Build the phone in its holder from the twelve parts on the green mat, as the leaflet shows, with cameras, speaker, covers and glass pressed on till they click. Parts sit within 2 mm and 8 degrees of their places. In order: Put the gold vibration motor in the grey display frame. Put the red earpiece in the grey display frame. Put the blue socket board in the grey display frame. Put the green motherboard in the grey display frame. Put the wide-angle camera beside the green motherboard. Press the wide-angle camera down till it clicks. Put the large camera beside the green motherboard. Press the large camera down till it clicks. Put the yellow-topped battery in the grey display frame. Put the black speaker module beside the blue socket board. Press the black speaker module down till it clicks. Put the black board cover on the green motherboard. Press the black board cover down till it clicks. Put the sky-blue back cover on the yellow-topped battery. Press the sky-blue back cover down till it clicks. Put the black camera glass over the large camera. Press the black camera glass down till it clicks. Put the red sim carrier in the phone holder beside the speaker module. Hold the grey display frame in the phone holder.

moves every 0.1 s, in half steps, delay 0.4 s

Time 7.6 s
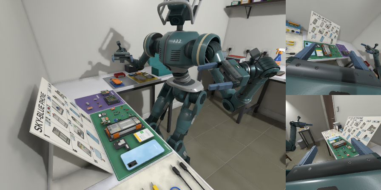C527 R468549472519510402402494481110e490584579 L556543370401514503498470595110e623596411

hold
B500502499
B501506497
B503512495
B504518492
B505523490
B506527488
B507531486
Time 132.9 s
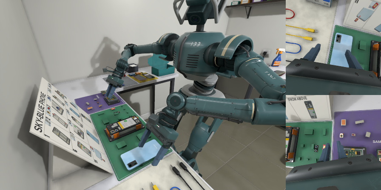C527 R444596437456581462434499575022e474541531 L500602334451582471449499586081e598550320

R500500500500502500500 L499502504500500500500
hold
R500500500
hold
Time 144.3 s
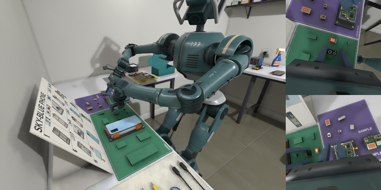C527 R442596445449582474454500589022e476542533 L458607418470581550585500553040e540558354

hold
L500506500
L501512498
L501516498
L500514500
L500510500
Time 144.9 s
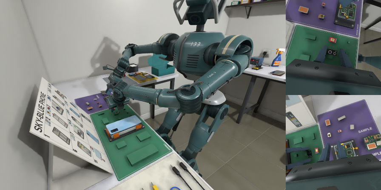C527 R442596445449582474454500589022e476542533 L458608418471581550586500551040e540558355

L500506500
hold
hold
L500500500500500500497
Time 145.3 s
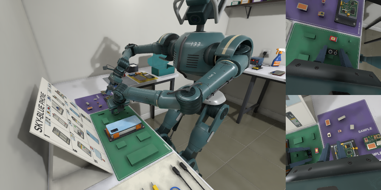C527 R442596445449582474454500589022e476542533 L458610418470581550586500551040e540560355

hold
L502500501500500500497
hold
L500502500500500500497
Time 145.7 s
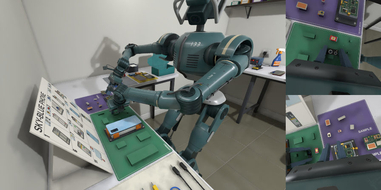C527 R442596445449582474454500589022e476542533 L458611418470581550586500551040e540560356

hold
hold
hold
hold
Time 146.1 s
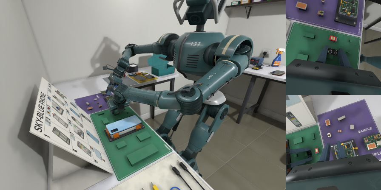C527 R442596445449582474454500589022e476542533 L458611418470581550586500551034e540560355

hold
L500488500
L501476498
L502468486
L505470470
L506474445
L508480423
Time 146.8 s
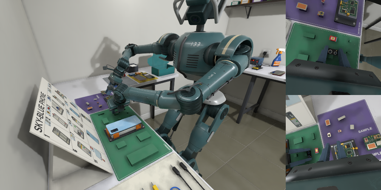C527 R442596445449582474454500589022e476542533 L458609418470581550586500551033e540560355

L511484414
L512490412
L511492414
L512496412
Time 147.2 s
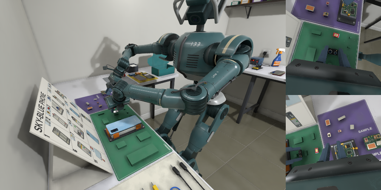C527 R442596445449582474454500589022e476542533 L459603409470581550586500551032e542557350

L511498416500498500500
L509500421
L509500434
L507502448
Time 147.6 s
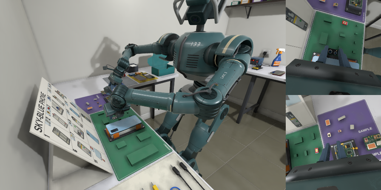C527 R442596445449582474454500589022e476542533 L462601390470581550586500551032e549555342

L503504468
L502504480
hold
L501500498
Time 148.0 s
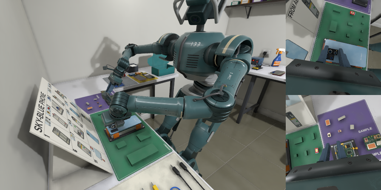C527 R442596445449582474454500589022e476542533 L464601374470581550586500552032e555555337

hold
hold
hold
hold
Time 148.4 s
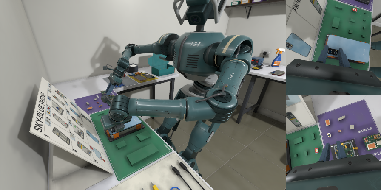C527 R442596445449582474454500589022e476542533 L464601370470581550586500552032e556555336

hold
L500502500
L500504500
L500506500
hold
hold
L500502500500500500504
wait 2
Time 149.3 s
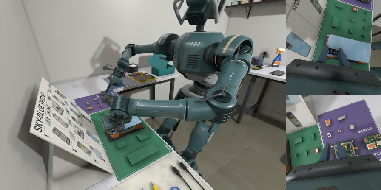C527 R442596445449582474454500589022e476542533 L464602370470581550586500552033e556555336

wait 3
L500494500
L500490500
L500492500
hold
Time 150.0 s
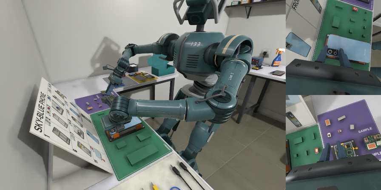C527 R442596445449582474454500589022e476542533 L464602370470581550586500552036e556555337

hold
L500500500500500500463
hold
hold
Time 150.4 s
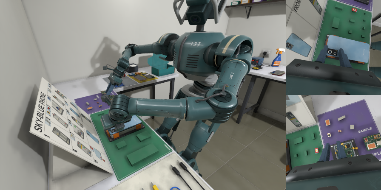C527 R442596445449582474454500589022e476542533 L464601370470581550586500552036e556554336

hold
hold
hold
hold
hold
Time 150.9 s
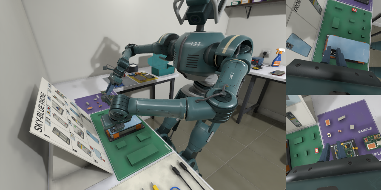C527 R442596445449582474454500589022e476542533 L464601370470581550586500552013e556554336

L500502500
L500508500
L500514500
L500518500
L500524500
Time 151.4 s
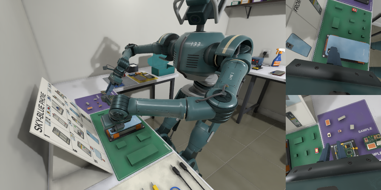C527 R442596445449582474454500589022e476542533 L464601370470581550586500552000e556554336

L500532500
L500534500
L500536500
hold
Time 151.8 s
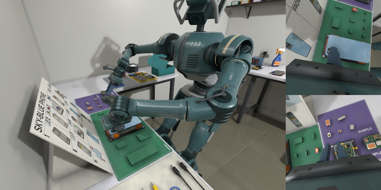C527 R442596445449582474454500589022e476542533 L464602370469581550586501552000e556555337

hold
L500530500
L500522500
L500514500
L500508500
L500504500
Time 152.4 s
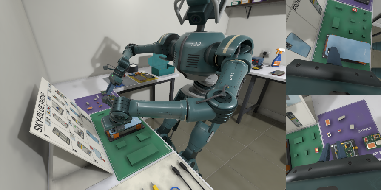C527 R442596445449582474454500589022e476542533 L464602370468580551586501552000e556556337

hold
hold
hold
hold
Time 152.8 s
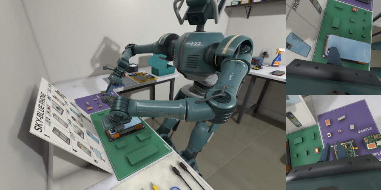C527 R442596445449582474454500589022e476542533 L464602370469581550586500552000e556555337

hold
L500498500
L500492500500498500540
L503492497500492500540
L511494493500482500540
L530490484498466499540
L547484475498452499540
L562480468500446500534
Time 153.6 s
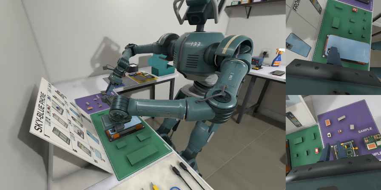C527 R442596445449582474454500589022e476542533 L464601370469581550585500552000e556555336

R501502498 L569478466500446500500
R505504491499500502500 L573478466500444500500e588472464
R513510479 L575476464502444499500e586472471
R524520463499500504500 L576476462502446499500
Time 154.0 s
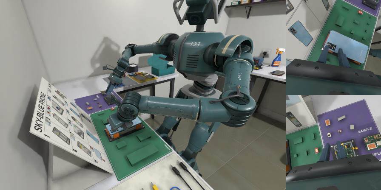C527 R442596445449582474454500589022e476542533 L470599367459582540570501571035e567553329

R530526450496500505500e481518452 L576478462501446498500
R533530445496500505500e481524446 L574478464501444498500
R531530447498500506500e483528447 L571478465501444498500
R528528454498500506500e488526450 L562482468501446498500
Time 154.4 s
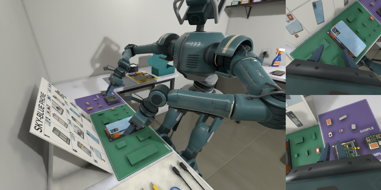C527 R443597443448582474454500589022e475543531 L486594359445581520535501594060e586548321

R522522463 L552486474500452500500
R513516477497500503500 L532490484500464500500
R508512488 L515496492502476499500
R504506495
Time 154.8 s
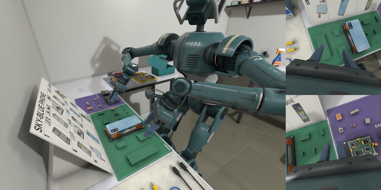C527 R450603432445579472454499589022e471548520 L503589351442582497495500600060e601544319

L500502500500498500500
hold
L500500500
R500500500
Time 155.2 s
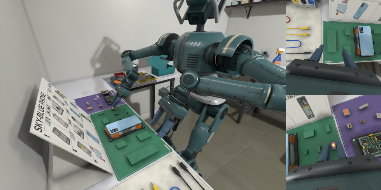C527 R453607426443577471454500589022e470552514 L510586347445582481467500594060e605543319

hold
hold
R502508501
R503516503
R503518503
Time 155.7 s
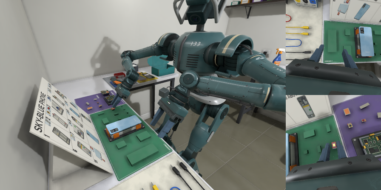C527 R453607426443577471454500589022e470552514 L510587347446582481466500594060e605543319

R502516501
R500512500
R500506500
R500502500
hold
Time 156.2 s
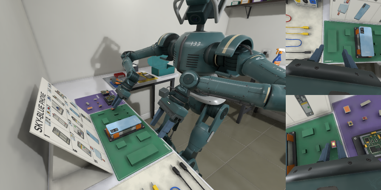C527 R454610426443577471454500589022e470553514 L510587347446582481466500594060e605543319

R500500500500500500496
hold
R500500500500500500496
hold
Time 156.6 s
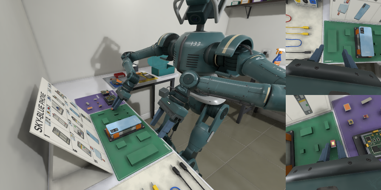C527 R454611426443577471454500589022e470554514 L510587347446582481466500594060e605543319

R500500500500500500496
hold
hold
hold
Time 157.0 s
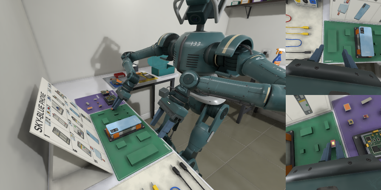C527 R454611426443577471454500589015e470554514 L510587347446582481466500594060e605543319

R500494500
R500488500
R504478495
R514468489
R537462474500498500500
R559462457e486494443
R570470446500498500500
R576480441
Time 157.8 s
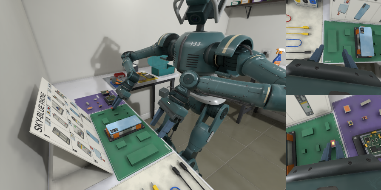C527 R454609426443577471454500589015e470553514 L510587347446582481466500594060e605543319

R579488440500498500500
R580494441500496500500
R580500441e511502401
R580506441500498500500e511474393
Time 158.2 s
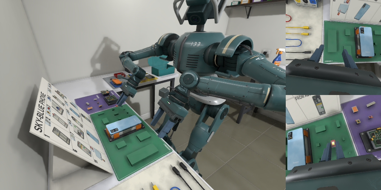C527 R465601417444577470453500588015e468552503 L510587347446582481466500594060e605543319

R575512443500498500500e515458396
R568518447e523458402
R554524460501498498500e524472426
R540526472e521492452
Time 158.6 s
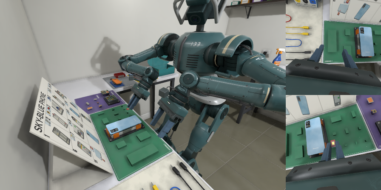C527 R483599404444577469451500587015e469555482 L510587347446582481466500594060e605543319

R522524484500498500500
R511518493
R503510497
hold
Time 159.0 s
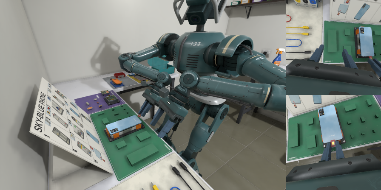C527 R497603393444577468450500587015e474548461 L510587347446582481466500594060e605543319

R500500500
hold
hold
hold
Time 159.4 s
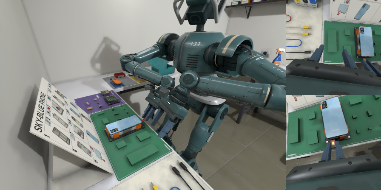C527 R500607391445577468450500586015e476549457 L510587347446582481466500594060e605543319

hold
R496500499
R492500498498498501500
R490500497
R493500496
R495500496
R495500496
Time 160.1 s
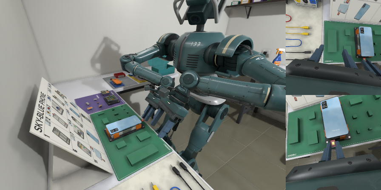C527 R500607391445577468449500586015e476549457 L510587347446582481466500594060e605543319

hold
hold
hold
hold
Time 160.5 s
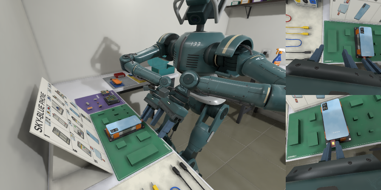C527 R498607390445576467449500586015e475549458 L510587347446582481466500594060e605543319

hold
R498500499
R495500496
R491500495
R493500496
R495500496
hold
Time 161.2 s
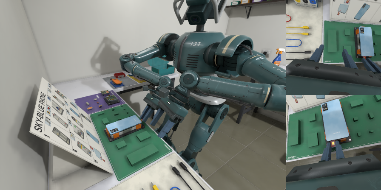C527 R498607390445576467449500586015e475549458 L510587347446582481466500594060e605543319

R496500499
R496500499500500500510
R498500499500500500506
hold
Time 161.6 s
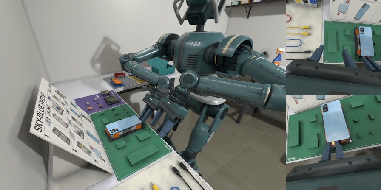C527 R497607389445576467449500586015e475548459 L510587347446582481466500594060e605543319

hold
R502502501
R509506505
R516510509
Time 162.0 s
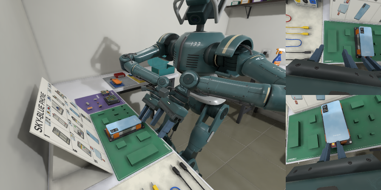C527 R496607389445576467449500586021e475548459 L510587347446582481466500594060e605543319

R520512510
R519512512
R514508508
hold
hold
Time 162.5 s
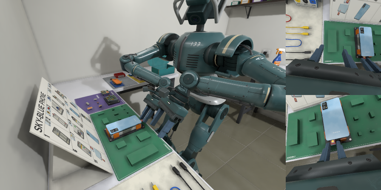C527 R498609390445576466449501586021e475549458 L510587347446582481466500594060e605543319

R500500500500500500496
hold
R500500500500500500496
hold
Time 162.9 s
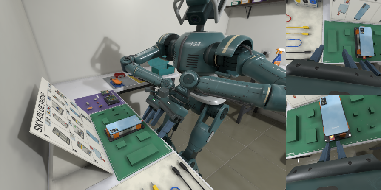C527 R501610391445576467449501586021e476551458 L510587347446582481466500594060e605543319

R498500499500500500497
hold
R500500500500500500497
hold
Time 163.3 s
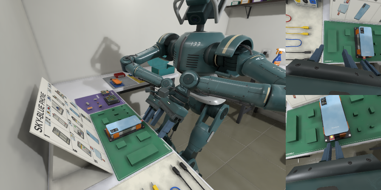C527 R501610391445576467449501586013e476551458 L510587347446582481466500594060e605543319

R500500500500500500497
hold
hold
R495500496
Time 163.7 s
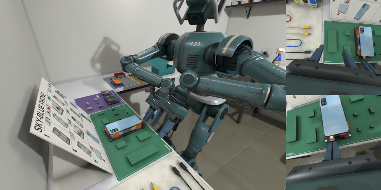C527 R501610391445576467449501586003e476551458 L510587347446582481466500594060e605543319

R490500493
R486498492
R486498492
R487498494
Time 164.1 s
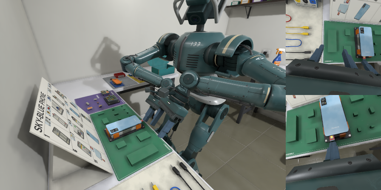C527 R501610391445576467449501586000e476551458 L510587347446582481466500594060e605543319

R489500495
R493500496
R495500496
hold
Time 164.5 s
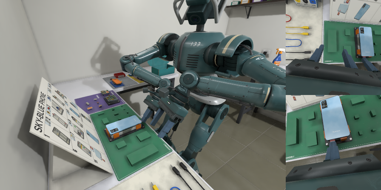C527 R498610390445576467449500586000e476550458 L510587347446582481466500594060e605543319

hold
hold
R507498504
R519492512500500500540
R525480514504498495540
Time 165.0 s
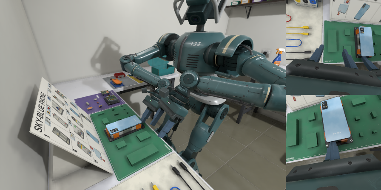C527 R497610389445577467448500586000e475550459 L511587347446582481466500594060e605543319

R521466513504500493540
R519456512505500491540e494474500
R519452512507500492540
R517456511507500492540
R514464508504500493500
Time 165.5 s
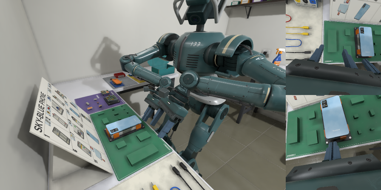C527 R500607391446578467448500585007e475550459 L510587347446582481466500594060e605543319

R508476507504500495500
R505488504
R502494501
hold
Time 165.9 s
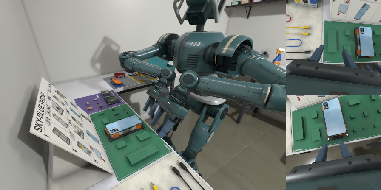C527 R504598393451582470448500586043e474545458 L510587347446582481466500594060e605543319

hold
hold
hold
hold
